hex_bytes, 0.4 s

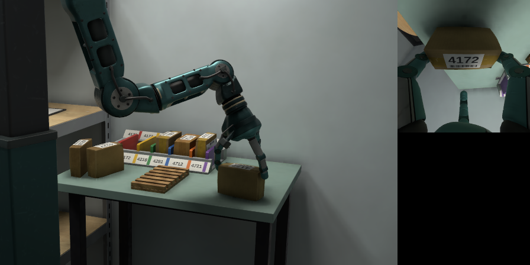R 136 369 1333, 20 92 35, -51 -20 83, 126, tips 0 -75 154, 64 37 154, -56 33 155. Base. Camera 455, 1 22 98, 100 -2 0

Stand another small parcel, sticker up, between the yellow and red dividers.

7468D75D77C180E75B4AC80081E7FB7DF7F47F48217EB803800800800
